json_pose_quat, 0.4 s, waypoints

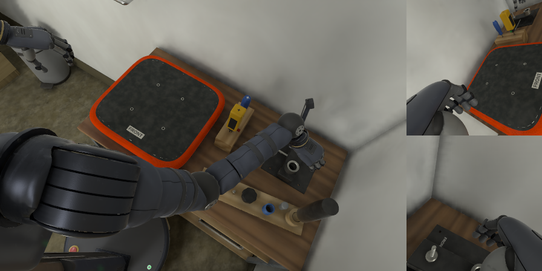R 407 -694 118, 21 -8 -97, -37 -93 0, 76, tips 15 2 125, 21 92 125, 4 93 125, -12 93 122, -27 94 107. L 441 131 300, 6 -9 -99, -54 84 -10, 61, tips 15 -9 125, 21 -85 126, 4 -85 125, -12 -86 122, -27 -88 109. Base. Camera 22 -361 902, 43 3 -90, 19 -98 6
{"right": {"position": [0.407, -0.694, 0.118], "rotation": [0.021, 0.976, -0.186, 0.113], "gripper": 0.076, "thumb": [0.015, 0.002, 0.125], "index": [0.021, 0.092, 0.125], "middle": [0.004, 0.093, 0.125], "ring": [-0.012, 0.093, 0.122], "little": [-0.027, 0.094, 0.107]}, "left": {"position": [0.441, 0.131, 0.300], "rotation": [0.016, -0.281, 0.958, -0.049], "gripper": 0.061, "thumb": [0.015, -0.009, 0.125], "index": [0.021, -0.085, 0.126], "middle": [0.004, -0.085, 0.125], "ring": [-0.012, -0.086, 0.122], "little": [-0.027, -0.088, 0.109]}, "base": [0.000, 0.000, 0.000]}

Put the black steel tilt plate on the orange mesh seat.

{"right": {"position": [0.404, -0.691, 0.097], "rotation": [0.022, 0.976, -0.185, 0.113], "gripper": 0.066, "thumb": [0.015, 0.011, 0.126], "index": [0.021, 0.086, 0.126], "middle": [0.004, 0.090, 0.125], "ring": [-0.012, 0.090, 0.122], "little": [-0.027, 0.091, 0.108]}, "left": {"position": [0.441, 0.132, 0.300], "index": [0.021, -0.086, 0.126]}, "base": [0.000, 0.000, 0.001]}
